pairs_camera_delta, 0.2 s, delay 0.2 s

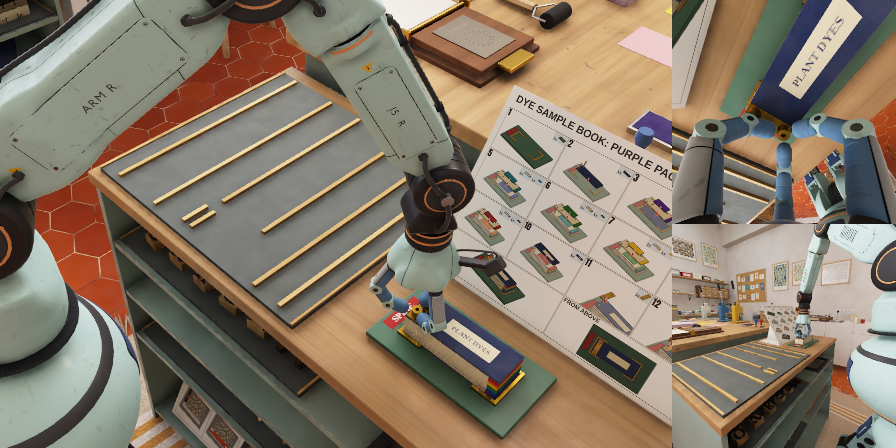R 112 123 1060, -2 72 70, -65 52 -56, 21, tips 0 -18 132, 16 9 132, -16 10 132. Base. Camera 880, 3 -72 -70

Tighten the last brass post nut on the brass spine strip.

position x=+0 y=-1 z=-1 rotation rx=+1.5 ry=-34.6 rz=-33.7 grip=-1 thumb thumb_x=+0 thumb_y=+0 thumb_z=+0 index index_x=+0 index_y=+0 index_z=+0 middle middle_x=+0 middle_y=+0 middle_z=+0 | base forward=+0 left=+0 turn_left=+0.0
